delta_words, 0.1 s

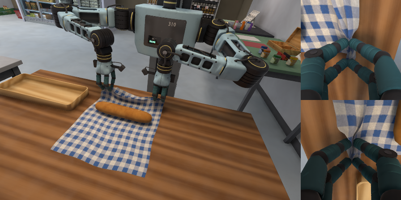R -171 394 611, 0 100 0, -27 0 -96, 0, tips 18 -5 132, 19 11 133, -19 9 133, -19 -6 133. L 77 396 556, 0 100 0, 28 0 96, 0, tips 19 4 132, 19 -11 133, -19 -11 130, -19 0 129. Base. Camera 452, 5 60 80, 100 -9 0

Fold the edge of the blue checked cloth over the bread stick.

R left 2 up 5 near 8 tipaway 1 close 1t500515492i500478490m500479489r500520489 L left 3 up 7 near 9 tipaway 1t500487493i500522489m500512494r500488493 B500500500
